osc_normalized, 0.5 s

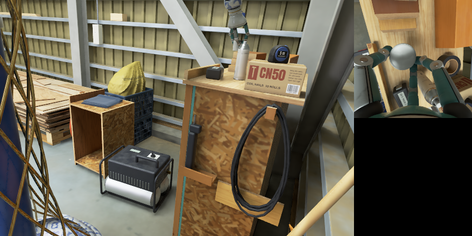R 873 -506 1186, 35 -25 -90, -58 -81 -1, 32, tips 0 -55 147, 7 6 146, -7 5 147. Camera -381 -831 1201, 83 44 -34, 49 -87 8

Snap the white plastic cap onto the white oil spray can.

[-0.153, -0.076, 0.320, 0.004, 0.005, 0.004, 0.74, 0.000, -0.058, 0.006, 0.018, 0.027, 0.018, -0.014, 0.023, 0.006]
